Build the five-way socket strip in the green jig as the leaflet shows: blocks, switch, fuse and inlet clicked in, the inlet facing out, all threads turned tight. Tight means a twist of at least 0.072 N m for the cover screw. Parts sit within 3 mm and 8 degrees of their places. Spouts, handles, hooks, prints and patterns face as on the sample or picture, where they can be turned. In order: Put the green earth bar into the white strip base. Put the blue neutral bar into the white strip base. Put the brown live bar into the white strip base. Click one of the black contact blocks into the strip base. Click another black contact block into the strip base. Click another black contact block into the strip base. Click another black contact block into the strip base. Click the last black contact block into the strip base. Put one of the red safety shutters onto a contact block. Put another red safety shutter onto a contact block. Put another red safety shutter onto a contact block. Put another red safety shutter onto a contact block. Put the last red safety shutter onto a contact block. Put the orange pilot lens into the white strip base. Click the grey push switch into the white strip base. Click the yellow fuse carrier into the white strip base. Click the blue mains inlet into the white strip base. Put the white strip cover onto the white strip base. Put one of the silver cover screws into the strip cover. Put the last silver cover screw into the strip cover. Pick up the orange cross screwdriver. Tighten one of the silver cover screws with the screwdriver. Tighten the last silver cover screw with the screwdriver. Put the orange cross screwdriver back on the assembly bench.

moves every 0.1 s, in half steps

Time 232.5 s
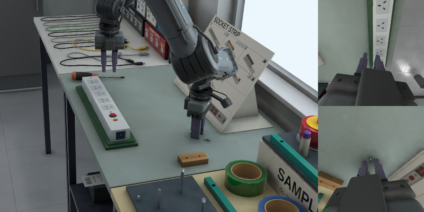C526 R540694597500600500539500592024e526603525 L466664648500600500401500486024e431577714

hold
hold
hold
hold
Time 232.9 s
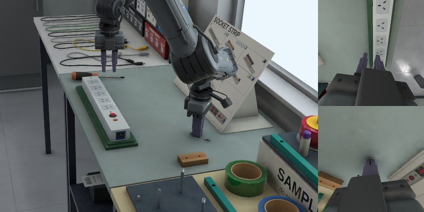C526 R540694597500600500539500592002e526603525 L466664648500600500401500486024e431577714

hold
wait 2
R487468501507504499500
R473440505517512498500 L504500496499500499500
R458444510534526496500 L527498468489500488500
